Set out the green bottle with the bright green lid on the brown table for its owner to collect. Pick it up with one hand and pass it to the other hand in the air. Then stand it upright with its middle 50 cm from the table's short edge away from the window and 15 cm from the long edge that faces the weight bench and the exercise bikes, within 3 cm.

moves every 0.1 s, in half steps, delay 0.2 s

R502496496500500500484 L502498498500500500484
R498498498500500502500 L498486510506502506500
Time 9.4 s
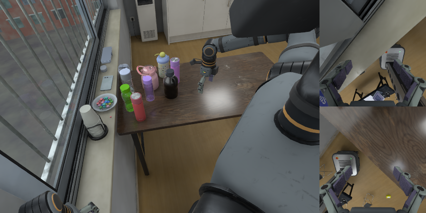C546 R550663437500600500562500579106e614573399 L425662277500600500562500579106e470628213

R492500498502498506500e510524494 L496466528514504512500
R484502500504498510500e526582480 L492448546520508520500
R472504498504498512500 L492438556524510524500
R456502500506496512500 L492434560526510526500
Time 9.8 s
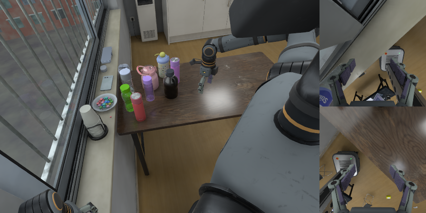C546 R548663437498600500561501579090e615576398 L424658280495600505563499578090e469627213

R440502502506496512500 L492432560526510526500
R418494506508494512500 L492434560528510524500
R400486510508494512500 L490434558528510524500
R382472511510492514500 L492432556528510524500
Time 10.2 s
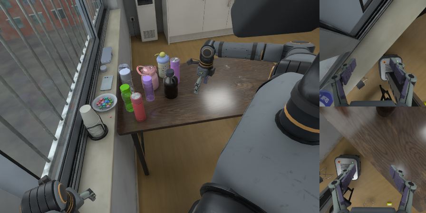C546 R541664438491600503559503581090e614603393 L423648290481596519567498574090e467626213

R372460515510490516500 L492432554528510524500
R368450517512488520500 L494430554528510526500
R368442519512488522500 L496430554530510526500
R370436519514488526500 L496430552530510526500
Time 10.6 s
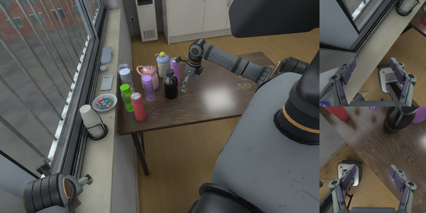C546 R521659441482598506555505584090e595622390 L421637300470589534572497570090e465624213

R372432519514488526500 L496430550530510524500
R374430517516488528500 L498430548530510524500
R374428517516488528500 L498430548528510524500
R374426517516488528500 L498428546530510524500
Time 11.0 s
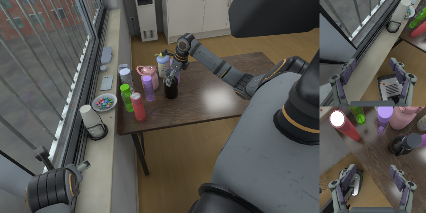C546 R501649444468594511548506587090e576626390 L420626308461578549576497565090e464622212

R374426517516488528500 L498428546530510524500
R374426517516488528500 L500428544530510524500
R374424515516488528500 L502430542530510524500
R376424513518488528500 L502430538530510524500
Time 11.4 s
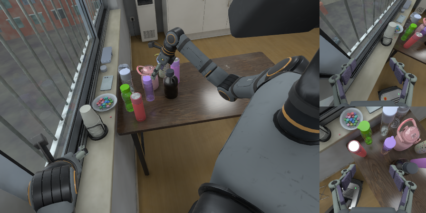C546 R480638447454587515541506591090e560625389 L419615316455563563579497561090e463622213

R376424513518488528500 L502428536530510524500
R376422511518490526500 L504428534530510524500
R378422511518490526500 L506428532530510524500
R402436508516492522500 L506442524524508520500
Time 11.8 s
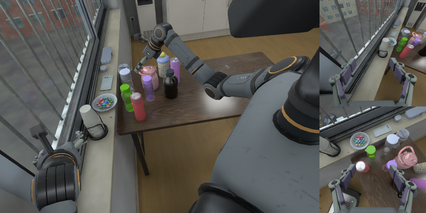C546 R460627450441578519534503594090e546619388 L419604322451547574583498556090e462622213

R440458504
L504482504
R494490500
hold
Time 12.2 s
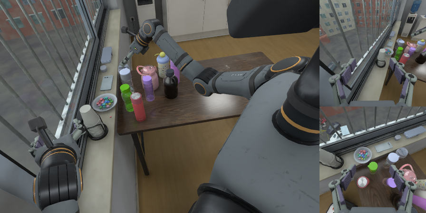C546 R447619451433571521530500595090e538614387 L420597326450535580585500553090e463622214

hold
hold
hold
L502498496
R504496498
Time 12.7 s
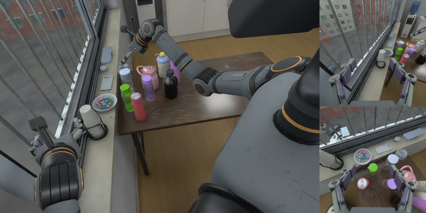C546 R447619451433571522531500595090e538614387 L420597326450534580585500553090e463622214

hold
L504498496
hold
hold
